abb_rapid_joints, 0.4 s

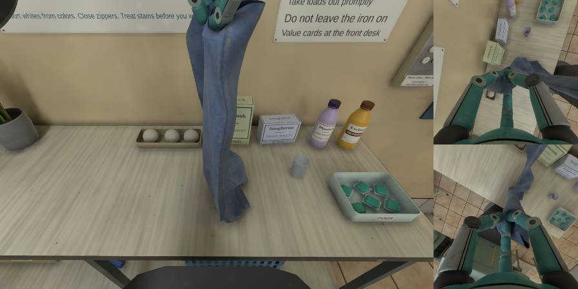R joints 139 13 -82 80 -99 126 -57, 397 4 1406, 22 16 -96, 0 -99 -16, 2, tips 0 -11 145, 9 1 147, -6 4 147. L joints 127 10 -85 48 -99 110 -128, 590 3 1406, 30 -43 -85, -76 -64 6, 2, tips 0 5 146, 2 -8 146, -14 -3 144. Torso joints 407. Base. Head 0 42. Camera 110 0 1449, 74 0 -67, 0 -100 0
T_ROB_R: MoveAbsJ [139.0,13.4,-82.4,79.8,-98.6,126.3,-57.0], vmax, fine, tool0;
T_ROB_R: g_MoveTo 2.1;
T_ROB_R: Set_thumb [0.0,-11.3,145.4];
T_ROB_R: Set_index [9.0,1.2,146.7];
T_ROB_R: Set_middle [-5.7,3.7,146.7];
T_ROB_L: MoveAbsJ [126.8,10.0,-84.8,47.5,-98.6,109.8,-127.5], vmax, fine, tool0;
T_ROB_L: g_MoveTo 1.8;
T_ROB_L: Set_thumb [0.0,4.6,146.1];
T_ROB_L: Set_index [2.5,-7.5,145.8];
T_ROB_L: Set_middle [-13.9,-2.8,143.7];
Set_torso [406.9];
Set_base [0.0,0.0,0.0];
Set_head [0.1,41.9];

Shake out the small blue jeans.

T_ROB_R: MoveAbsJ [137.9,12.7,-81.5,79.1,-100.6,122.7,-53.2], vmax, fine, tool0;
T_ROB_R: g_MoveTo 38.8;
T_ROB_R: Set_thumb [0.0,15.9,127.0];
T_ROB_R: Set_index [-28.3,-16.0,112.5];
T_ROB_R: Set_middle [30.0,-17.6,111.1];
T_ROB_L: MoveAbsJ [125.9,11.8,-83.7,45.5,-95.5,113.5,-129.3], vmax, fine, tool0;
T_ROB_L: g_MoveTo 36.0;
T_ROB_L: Set_thumb [0.0,-24.0,124.4];
T_ROB_L: Set_index [-28.8,16.2,112.6];
T_ROB_L: Set_middle [17.8,10.4,119.6];
